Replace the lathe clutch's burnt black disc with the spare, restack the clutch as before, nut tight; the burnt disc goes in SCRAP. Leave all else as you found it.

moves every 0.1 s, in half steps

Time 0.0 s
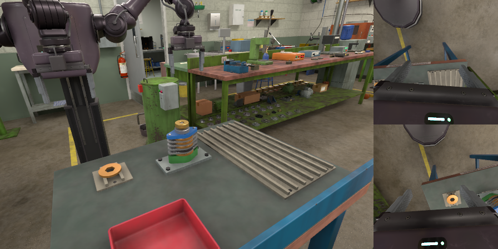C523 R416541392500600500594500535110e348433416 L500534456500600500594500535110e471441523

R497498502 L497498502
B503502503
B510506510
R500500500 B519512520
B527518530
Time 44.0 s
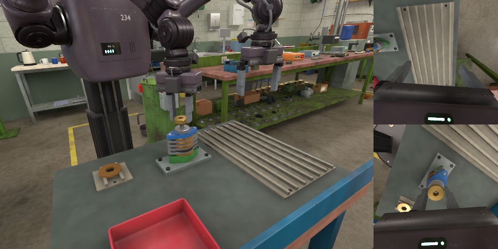C523 R494554379500600500592500461037e429442368 L553543401500600500593500536110e536453472

R476474479501512502500
R465480460500516500500e464508463
R450494439500518500500e451524441
R437508426500520500500e442536430
R434518421500522500500e435550427
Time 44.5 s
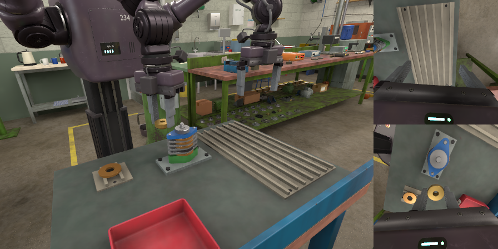C523 R482552365500600500584500446037e417445357 L553543400500600500593500536110e536454472

R432522422500524500500e434560432 L493498500
R436530424500524500500e438560444 L479500496
R440538426500524500500e445560454 L463502489500496500500
R443546427498524501500e450564460 L439508480500494500500
R448552429498524501500e455562468 L418512472500494500500
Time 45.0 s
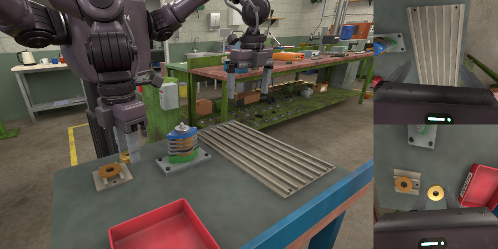C523 R466563343500600500569500428037e399462342 L542544397500600500592500539110e535454470

R455564436500522500500e468556477 L411512467500494500500
R462574448500522500500e479562480 L409514468500494500500
R475576470497520499500 L409512468500494500500
R488570488497518499500 L410512470500492500500
R497548499499514498500 L411514472500492500500e478506448
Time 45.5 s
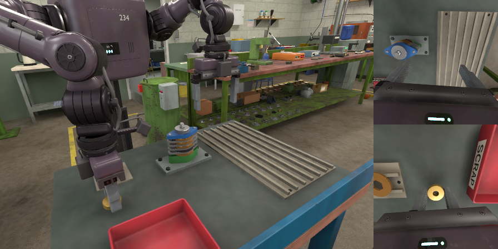C523 R458583333500600500554500416037e393477337 L517548387500600501589499545110e532456459

R501526502500512500517 L413514471498494501500
R500510504 L412512469498494501500
R500502504 L415512471500494500500
L434510479500494500500
L457506486
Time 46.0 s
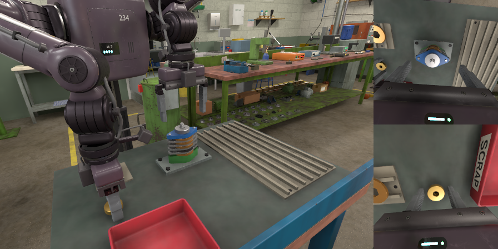C523 R459586333500600500551500414054e394479336 L496552380501600501587499550110e525458445

L478502494498498501500
Le494498494
hold
hold
hold
hold
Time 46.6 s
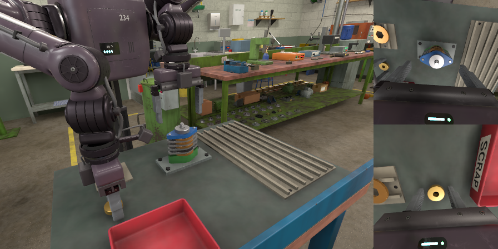C523 R459586333500600500551500414054e394479336 L494552379500600500586500550110e524458444

hold
L500498504
R500496504 L504498507
R503496505
hold
hold
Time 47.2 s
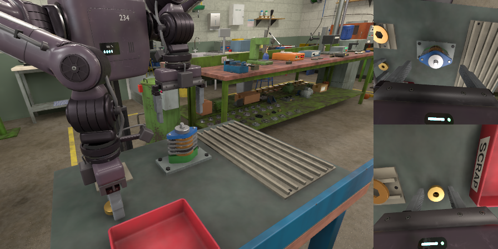C523 R459586334500600500551500414054e395479336 L495552379500600500586500550110e524458444

hold
R499494503 L501512502
R499486503 L502530503
R499478503 L502552503
R499470503500500500520 L501570502
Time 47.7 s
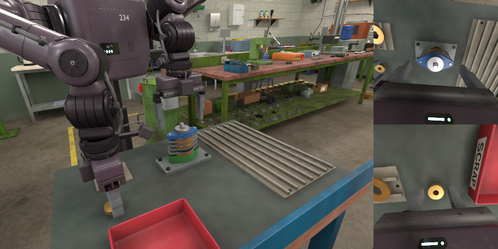C523 R459584334500600500551500414054e394478337 L495557379500600500586500550110e525462442

R500458504 L501572502e498538478
R499448503 L499562503
R499442503 L500544504
R499438505 L500526504500500500460e505528492
R499444503 L499512503500500500460
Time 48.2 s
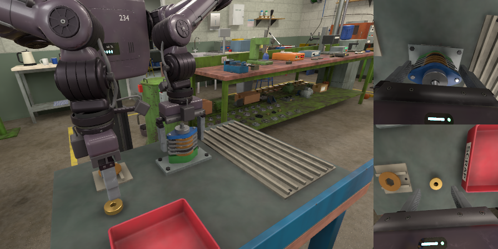C523 R459569334500600500551500414074e390472338 L495574379500600500587500550110e526471439

R499454503 L499502503500500500460
R499468503 L499500503
R499480503 L499498503500500500460
R502490503 L502500503500500500490
L502500503500500500490
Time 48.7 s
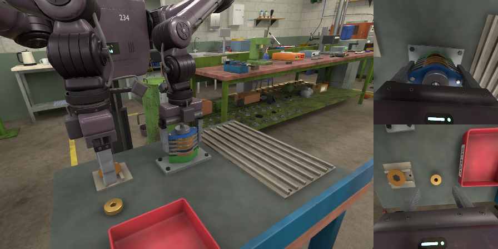C523 R459562334500600500551500414074e389469339 L495574379500600501587500550096e526471438

R499498503 L502500503500500500490
hold
hold
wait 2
L499490503
L499480503
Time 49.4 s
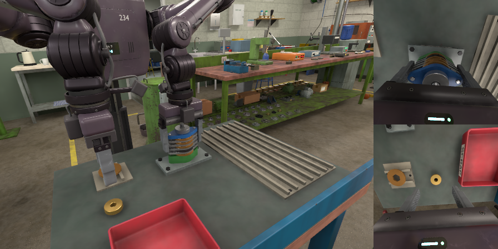C523 R459562333500600500551500414074e389469339 L495574379500600501587500550096e526471438

L501462502
L500444504497500499500
R499496505 L500428504
L502412503e492456514
L502418503e491460512
